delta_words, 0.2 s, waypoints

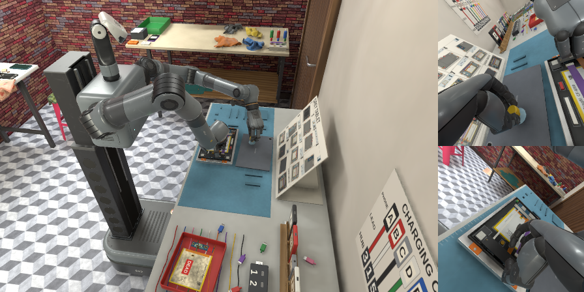R -20 909 998, 1 100 -10, 5 10 99, 12, tips 18 27 108, 26 66 108, 6 44 75, -13 40 67. L 153 891 1094, 0 100 -5, -30 5 95, 14, tips 16 -29 123, 25 -59 125, 6 -59 125, -14 -43 56. Base. Camera 950, -1 65 76, 100 1 0

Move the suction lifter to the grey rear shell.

R left 3 up 1 near 1 tipaway 2 cw 6 close 1t500500500i500500501m500500500r500500499 L right 0 tipaway 0 close 14t505466486i498522490m500515492r500500500 B500500500
